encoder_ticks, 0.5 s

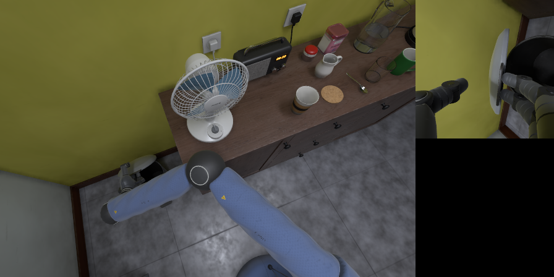R joints 101 23 -127 76 -69 -32 8, 1043 -354 586, 54 -55 -64, -50 41 -76, 56, tips 0 -40 176, 15 38 178, -15 38 178. Torso joints 367. Camera 514 -309 1615, 20 -34 -92, -91 -40 -5
3192,2305,597,2917,1262,1679,2142,56,0,-40,176,15,38,178,-15,38,178,367

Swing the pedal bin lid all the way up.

3195,2343,633,2786,1369,1732,1932,54,0,-40,176,15,37,178,-15,37,178,368
